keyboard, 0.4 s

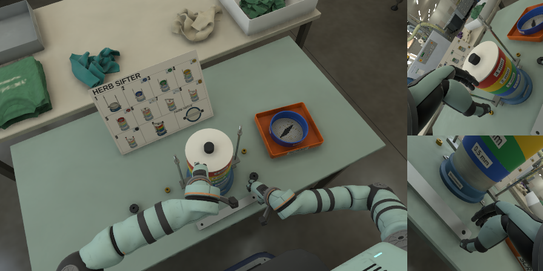R 155 1024 287, 0 100 0, -53 0 85, 42, tips 13 12 104, 18 66 105, 3 67 105. L -31 789 262, -6 100 1, 10 1 -99, 43, tips 13 -12 105, 18 -67 105, 3 -67 105. Base. Camera 1062, -3 89 46, 100 3 0

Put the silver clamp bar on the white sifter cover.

L> a7 f81 s42 q3 l1
